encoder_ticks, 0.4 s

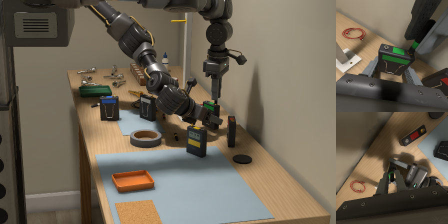R joints 88 -4 -111 57 -71 10 0, 596 -37 910, 0 0 -100, -46 -89 0, 19. L joints 50 -12 -100 55 3 -97 -64, 588 -18 823, 73 49 -48, 55 -83 0, 65. Torso joints 800. Base. Camera 243 -1765 1463, 11 94 -33, 99 -10 2
3051,2008,789,2697,1235,2156,2047,19,2615,1911,915,2674,2078,948,1315,65,800,0,0,2048

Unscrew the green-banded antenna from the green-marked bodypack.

3055,2007,785,2699,1235,2162,2657,19,2617,1913,916,2682,2076,942,1315,55,798,0,0,2048
